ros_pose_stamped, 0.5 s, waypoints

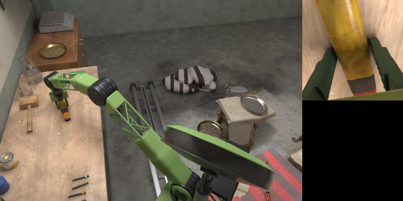R 1051 -13 808, 0 0 -100, -49 -87 0, 54. Base. Camera -124 642 2013, 40 -60 -69, -83 -55 0
pose: {position: {x: 1.0513, y: -0.0132, z: 0.8084}, orientation: {x: 0.968, y: -0.252, z: 0.000, w: 0.002}}
gripper: {position: 0.0535}
base: {forward: 0.0000, left: 0.0000, turn_left: 0.000}

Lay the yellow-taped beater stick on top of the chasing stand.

pose: {position: {x: 1.0513, y: -0.0132, z: 0.8123}, orientation: {x: 0.968, y: -0.253, z: 0.000, w: 0.002}}
gripper: {position: 0.0329}
base: {forward: 0.0001, left: -0.0001, turn_left: 0.001}
